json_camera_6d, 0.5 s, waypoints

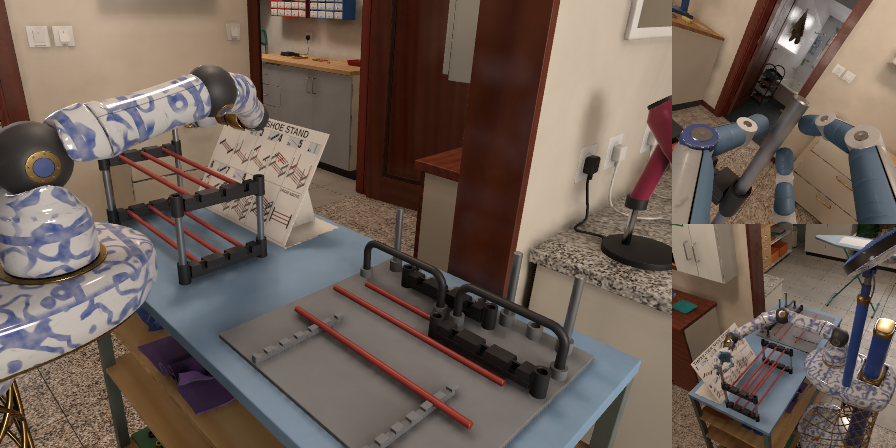R -433 -315 1396, -91 -18 38, 42 -35 84, 32, tips 0 -25 146, 20 12 146, -20 12 146. Base. Camera 1366, 2 -92 -40
{"arm": {"position": [-0.433, -0.315, 1.396], "rotation": [0.012, -0.919, -0.394, 0.421, -0.353, 0.835], "gripper": 0.032, "thumb": [0.000, -0.025, 0.146], "index": [0.020, 0.012, 0.146], "middle": [-0.020, 0.012, 0.146]}, "base": [0.000, 0.000, 0.000]}

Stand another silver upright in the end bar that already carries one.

{"arm": {"position": [-0.410, -0.312, 1.384], "rotation": [0.008, -0.919, -0.393, 0.421, -0.353, 0.835], "gripper": 0.031, "thumb": [0.000, -0.024, 0.146], "index": [0.019, 0.010, 0.146], "middle": [-0.019, 0.011, 0.146]}, "base": [0.000, 0.000, 0.000]}
